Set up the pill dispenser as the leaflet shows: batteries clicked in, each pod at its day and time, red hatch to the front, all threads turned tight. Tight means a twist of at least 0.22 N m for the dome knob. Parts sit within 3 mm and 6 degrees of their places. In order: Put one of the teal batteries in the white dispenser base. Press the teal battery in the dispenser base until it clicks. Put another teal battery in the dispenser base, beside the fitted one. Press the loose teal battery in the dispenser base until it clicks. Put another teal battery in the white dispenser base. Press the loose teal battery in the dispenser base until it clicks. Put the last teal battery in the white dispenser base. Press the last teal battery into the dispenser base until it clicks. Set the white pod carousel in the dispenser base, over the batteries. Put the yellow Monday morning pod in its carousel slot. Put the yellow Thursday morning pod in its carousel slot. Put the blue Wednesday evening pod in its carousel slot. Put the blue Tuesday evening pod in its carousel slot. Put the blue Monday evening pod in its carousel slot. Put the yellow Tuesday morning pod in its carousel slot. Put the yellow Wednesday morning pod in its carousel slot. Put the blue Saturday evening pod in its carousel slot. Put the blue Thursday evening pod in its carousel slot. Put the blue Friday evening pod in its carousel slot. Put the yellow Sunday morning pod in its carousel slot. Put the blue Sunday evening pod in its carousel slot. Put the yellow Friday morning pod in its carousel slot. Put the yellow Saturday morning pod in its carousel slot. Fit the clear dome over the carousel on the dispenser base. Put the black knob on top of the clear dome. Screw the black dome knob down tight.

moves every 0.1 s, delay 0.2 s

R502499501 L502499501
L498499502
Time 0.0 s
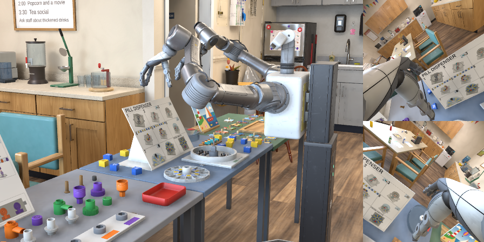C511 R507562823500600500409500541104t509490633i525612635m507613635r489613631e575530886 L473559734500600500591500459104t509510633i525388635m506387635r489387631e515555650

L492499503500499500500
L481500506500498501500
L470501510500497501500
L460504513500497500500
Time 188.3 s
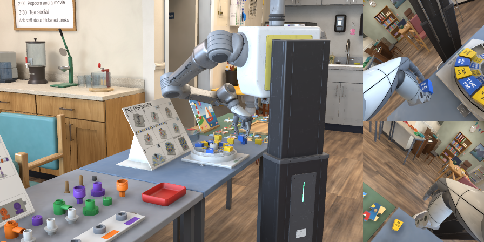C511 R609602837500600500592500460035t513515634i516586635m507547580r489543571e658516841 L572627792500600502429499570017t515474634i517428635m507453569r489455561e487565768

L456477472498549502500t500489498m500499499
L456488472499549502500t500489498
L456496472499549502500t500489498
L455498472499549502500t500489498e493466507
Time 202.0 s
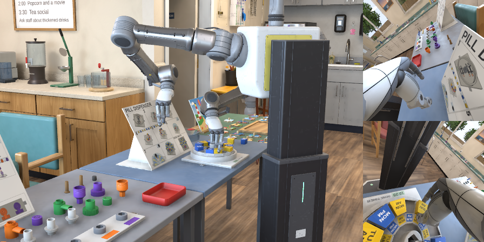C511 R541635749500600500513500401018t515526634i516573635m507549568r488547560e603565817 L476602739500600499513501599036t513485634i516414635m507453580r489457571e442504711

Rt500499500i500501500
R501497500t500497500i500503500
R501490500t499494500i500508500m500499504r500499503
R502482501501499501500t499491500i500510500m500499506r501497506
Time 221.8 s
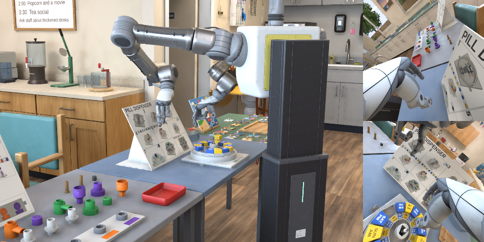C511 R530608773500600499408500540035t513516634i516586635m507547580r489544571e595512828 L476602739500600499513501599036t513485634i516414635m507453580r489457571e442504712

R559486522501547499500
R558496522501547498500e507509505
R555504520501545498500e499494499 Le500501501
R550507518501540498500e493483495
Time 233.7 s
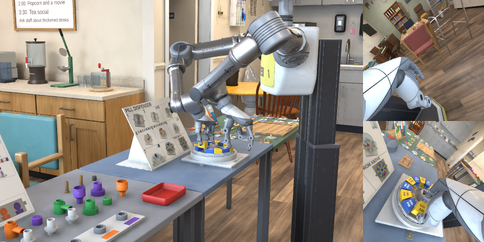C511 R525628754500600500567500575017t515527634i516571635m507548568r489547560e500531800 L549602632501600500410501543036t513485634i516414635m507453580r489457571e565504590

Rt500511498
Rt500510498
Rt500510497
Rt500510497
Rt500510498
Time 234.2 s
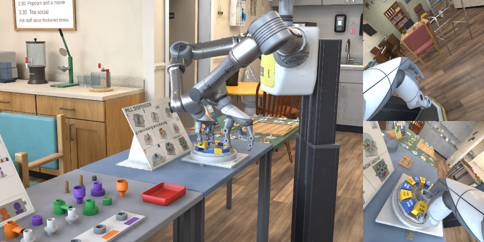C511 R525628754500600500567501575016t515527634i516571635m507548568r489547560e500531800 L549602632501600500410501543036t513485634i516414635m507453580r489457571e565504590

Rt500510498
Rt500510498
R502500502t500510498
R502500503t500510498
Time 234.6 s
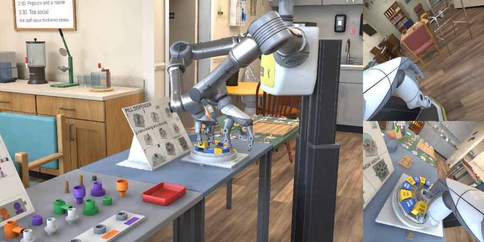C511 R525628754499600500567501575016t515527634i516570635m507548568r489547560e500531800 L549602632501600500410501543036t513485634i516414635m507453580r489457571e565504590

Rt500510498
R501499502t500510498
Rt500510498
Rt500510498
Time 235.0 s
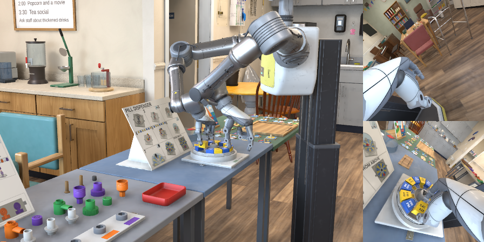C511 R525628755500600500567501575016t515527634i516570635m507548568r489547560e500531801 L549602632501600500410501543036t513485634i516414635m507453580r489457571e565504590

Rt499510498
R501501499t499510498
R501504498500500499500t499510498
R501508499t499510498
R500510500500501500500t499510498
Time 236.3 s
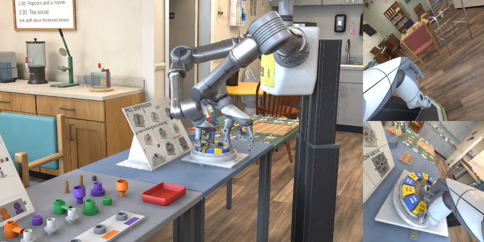C511 R525635754500600500567500574017t515526634i516570635m507548568r489547560e501536799 L549602632501600500410501543036t513485634i516414635m507453580r489457571e565504590

Rt500511498
Rt500511498
Rt500512498
Rt500512498
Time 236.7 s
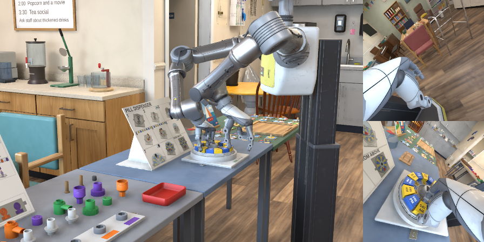C511 R525635754500600500567500574018t514526634i516571635m507548568r489547560e501536799 L549602632501600500410501543036t513485634i516414635m507453580r489457571e565504590

Rt500508498i501492498
Rt500502500i500498500
Rt500499500i500499500
Ri501500500
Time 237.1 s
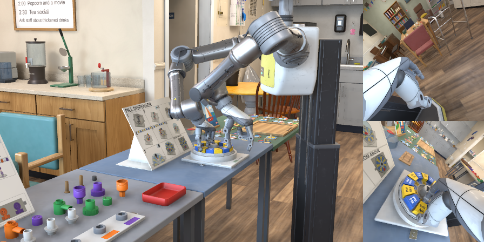C511 R525635754500600500567500574018t514526634i516572635m507548568r489547560e501536799 L549602632501600500410501543036t513485634i516414635m507453580r489457571e565504590

R501499501t500499500i501500500
R501498501t500499500i500501500
R501496501t500496499i500503499
R501491501t499493500i500510499m500499505r500498504
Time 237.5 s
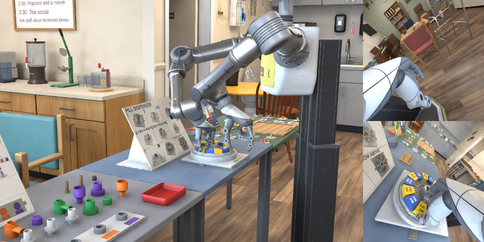C511 R525635754500600500567500574021t514524634i517573636m507548568r489547560e501536799 L549602632501600500410501543036t513485634i516414635m507453580r489457571e565504590

R501483501t499491500i500512500m500499506r500497507
R500472501t499494500i500509500m499500508r500497507
R500464501t500498500m499500507r500499506
R501460501m499500506r500499504
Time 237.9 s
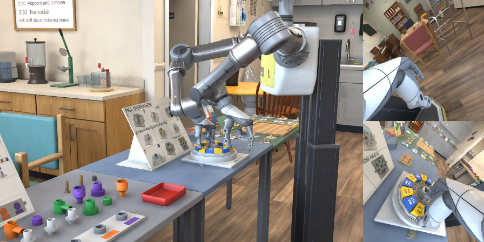C511 R525631754500600500567500574031t513518634i516582635m507547571r489545564e500533800 L549602632501600500410501543036t513485634i516414635m507453580r489457571e565504590

R501463501r500500503
R501471501m500500502
R501481501r500500501
R501491501
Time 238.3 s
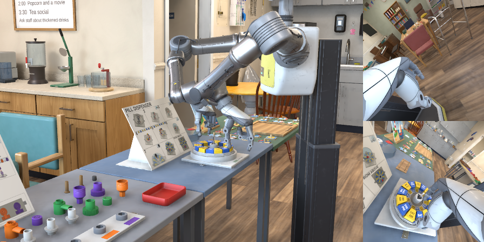C511 R525616754500600500567500574035t513515634i516586635m506547579r489543570e499523803 L549602632501600500410501543036t513485634i516414635m507453580r489457571e565504590

hold
hold
hold
hold
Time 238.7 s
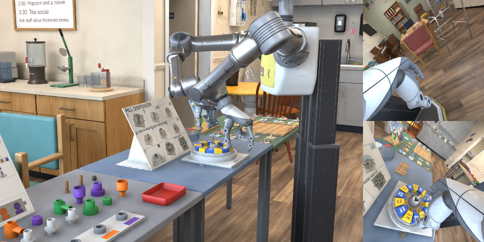C511 R525611754500600500567500574035t513516634i516586635m506547580r489543571e499519804 L549602632501600500410501543036t513485634i516414635m507453580r489457571e565504590

Rt499496501i501505501m500500507
Rt498488502i504511502m499504527
Rt497480500i507521501m499529548
Rt497479498i506520499m500555545
Ri505514498m501558527
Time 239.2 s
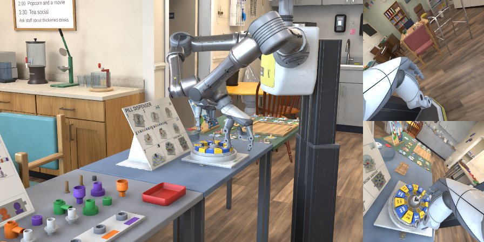C511 R525611754500600500567500574055t511504636i520598637m505552608r489543571e499519804 L549602632501600500410501543036t513485634i516414635m507453580r489457571e565504590

Rm501536508
Ri502502499m501517500
hold
R501498503t501504501i501500500m500497500
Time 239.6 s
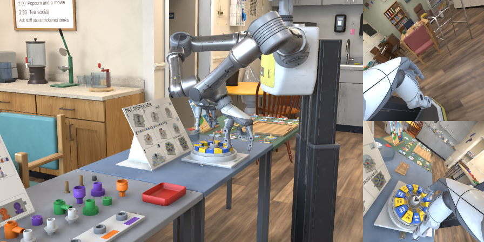C511 R525611754500600500567500574103t509490633i525611635m506608636r489543571e499519804 L549602632501600500410501543036t513485634i516414635m507453580r489457571e565504590

R502495508500501501500t501508500i500498499m500491500
R502492519500502501500t502511500i500495499m500488500
R503491537500505500500t502511500i500492499m500489500
R503492554500508500500t502510500i500492499m500489500e511485553 Le498501501
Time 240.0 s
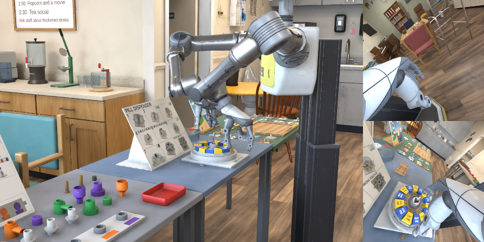C511 R525610756499600500568500573093t510496634i525607636m507605635r489543571e499519805 L549602631501600500410501543036t513485634i516414635m507453580r489457571e565504590

R502495563500509500500t502510500i500491500m500489500
R500498566500510499500t502510500i500490500m500495500
R499500566501510499500t501505500i500494500m500495500
R496499564501510500500t501504500i500495500
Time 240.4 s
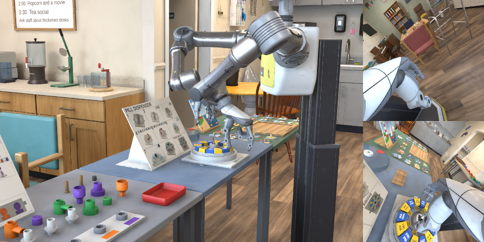C511 R526607779499600499576501565068t512509634i525596635m507591635r489543571e504513826 L549602632501600500410501543036t513485634i516414635m507453580r489457571e565504590

R494499563501510500500i500499500m500499500e534487551
R492500562501510500500t500499500m501500500e535488545
R489500561501509500500t500500501i500499500m500499500e535489540
R486500561501509500500t500505500i500497500m500497500r500500499e533491533
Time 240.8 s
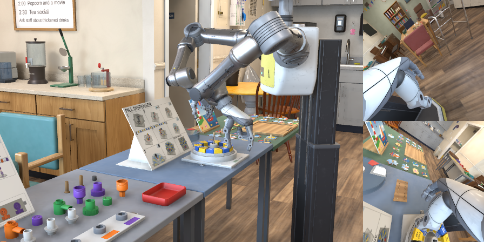C511 R524607806500600500585500553059t513514634i525590635m507588635r489543571e518508851 L549602632501600500410500543036t513485634i516414635m507453580r489457571e565504590

R484500560501510500500t500501500i500498500m500499500r500500501e530492527
R482501559501510500500e526496522
R480506558501510500500m500501500r500500501e519502516
R478514557501509501500m500501500e510508509
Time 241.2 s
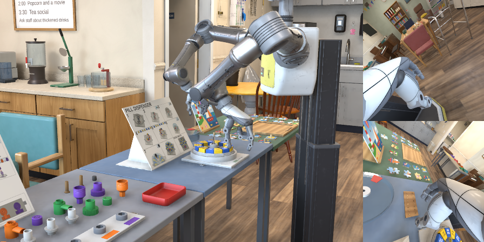C511 R518607832500600500592500540055t513516634i525588635m507587635r489543571e533503867 L549602632501600500410501543036t513485634i516414635m507453580r489457571e565504590

R475526556501509501500e500515502
R474535554501509501500
R473539550501509501500
R475536542501508501500
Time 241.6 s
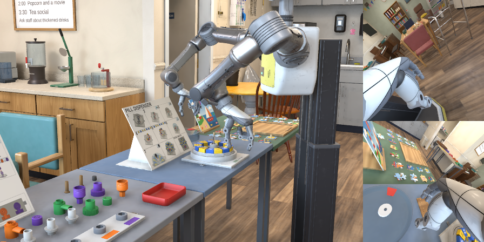C511 R508615856501600500596499527057t513514634i525588635m507588635r489543572e539506872 L549602632501600500410501543036t513485634i516414635m507453580r489457571e565504590

R482529528501505502500
R491520514501502502500
R497509504
hold
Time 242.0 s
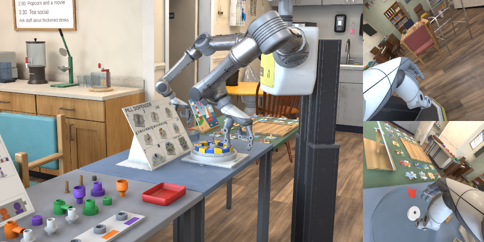C511 R499630873501600500599499516058t513514634i525588635m507588635r489543572e534521869 L548602632501600500410501543036t513485634i516414635m507453580r489457571e565504590

hold
hold
hold
hold
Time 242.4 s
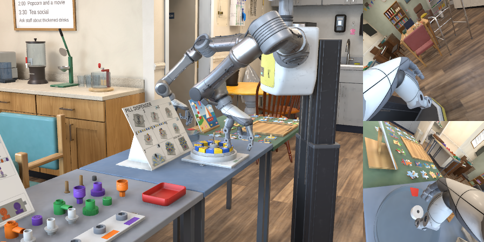C511 R498631873500600500599500517058t513514634i525588635m507588635r489543572e533522868 L549602632501600500410501543036t513485634i516414635m507453580r489457571e565504590

hold
R501499499
R501499498
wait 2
R501499499
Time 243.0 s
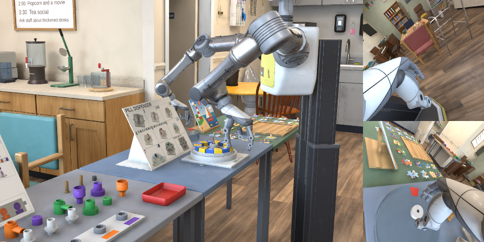C511 R498631872500600500599500517058t513514634i525588635m507588635r489543572e533522868 L549602632501600500410501543036t513485634i516414635m507453580r489457571e565504590

hold
R501500499t500503500i500498500m500498500
R501506499t501506500i500494500m500494500
R501511499t501509500i500491500m500491500
R501514500t502510500i500489500m500489500
R500513499t502510500i500489500m500489500
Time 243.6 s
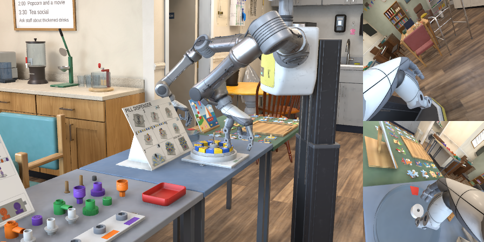C511 R498633872500600500599500517050t513518634i525584635m507584635r489543572e533523868 L549602632501600500410501543036t513485634i516414635m507453580r489457571e565504590

R501510499t501508500i500495500m500495500
R501505500t500497500i500496500m500499500
R501503500t500506498i500497499m500496498r500500499
R501501500500501500500t501518496i499492498m500491497r500500497
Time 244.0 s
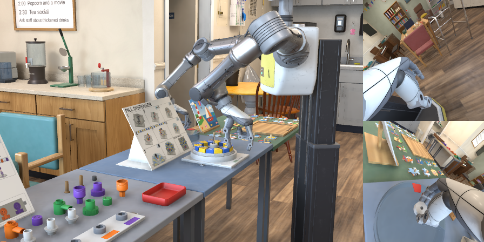C511 R498638872500600500599500517035t514524634i525575636m507575636r489543572e532527866 L549602632501600500410500543036t513485634i516414635m507453580r489457571e565504590

Rt503529491i499488496m499487495
Rt503528492i498488497r500500497
Rt503528491i498487496m499486495r500500497
R501497500t503527492i498486497r500500497
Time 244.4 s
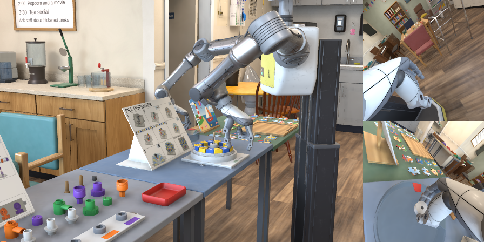C511 R498638872500600500599500516032t515526634i526574635m507574635r489543569e532528866 L549602632501600500410501543036t513485634i516414635m507453580r489457571e565504590

R502490499t503527492r500500497
R507480497500502500500t502527492r500501497
R520467492500505500500t502528492i498486496r500501497
R534458487500509500500t502528492r500501497
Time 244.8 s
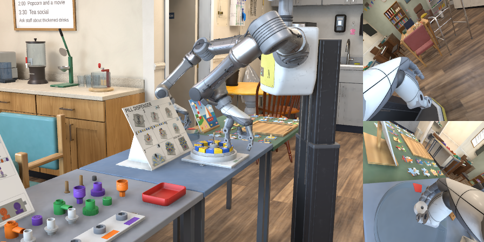C511 R499636872500600500599500516032t515526634i526574636m506574635r489543565e532527867 L549602632501600500410501543036t513485634i516414635m507453580r489457571e565504590

R546452480499514500500t502528492r500501497
R552452473499517500500t502528492e541460523
R551458467499518499500t502528492r500501498
R546467463499518498500t502528491r500502499
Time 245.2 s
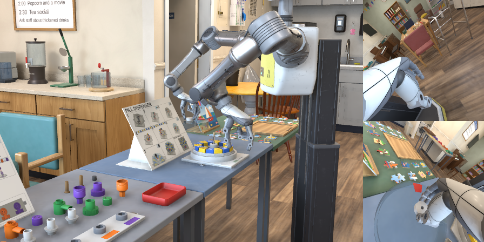C511 R514618865499600501600501500032t515526634i525574636m506574635r489545562e544512876 L549602632501600500410501543036t513485634i516414635m507453580r489457571e565504590

R541479460499518498500t502528491
R536490458499518499500t502528491m500487496
R532496454499518499500t502528491
R527498450498518499500t502528492
